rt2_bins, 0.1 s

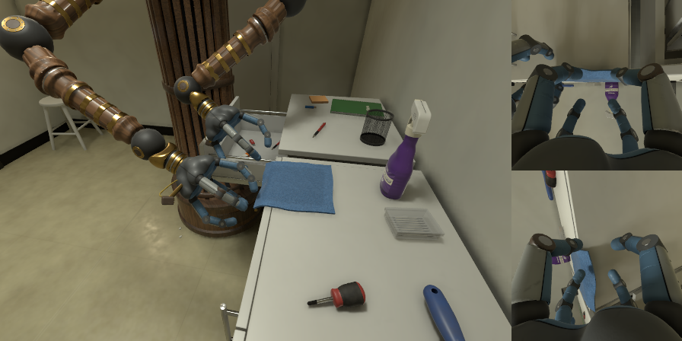R 783 -281 783, 74 52 -43, -66 41 -64, 77, tips 0 -48 179, 49 0 179, 0 49 179, -49 0 179. L 675 -168 833, 79 33 -52, -61 51 -60, 77, tips 0 49 179, 49 0 179, 0 -48 179, -48 0 179. Camera 1188 -504 1223, -67 45 -59, 56 83 -1

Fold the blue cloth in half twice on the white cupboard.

0 128 128 128 128 128 128 154 128 128 128 128 128 128 128 128 128 128 128 128 128 128 118 130 123 129 154 128 128 128 128 128 128 128 128 128 128 128 128
